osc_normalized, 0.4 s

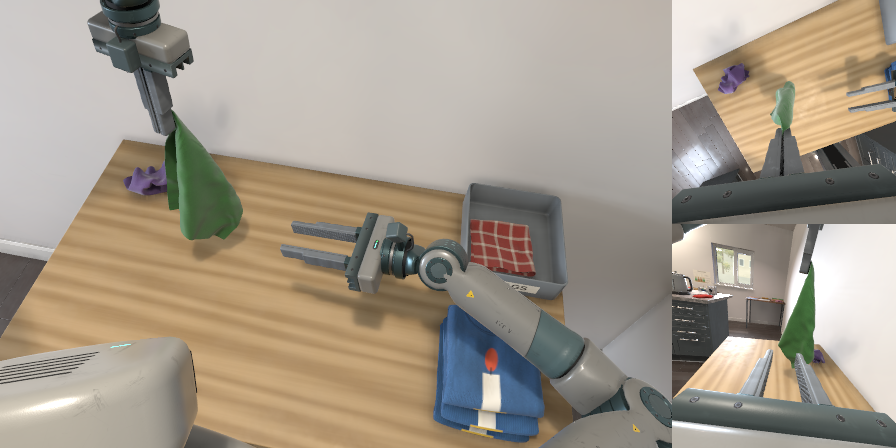R 510 29 233, 6 98 -21, 100 -6 0, 41. L 551 248 407, -7 1 -100, -17 -98 0, 2. Base. Camera 55 -149 961, 57 13 -81, 26 -97 2

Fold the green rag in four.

[0.000, 0.000, 0.000, 0.000, 0.000, 0.000, 0.36, -0.014, -0.041, 0.000, -0.006, 0.025, 0.436, 0.95, 0.000, 0.000, 0.000]
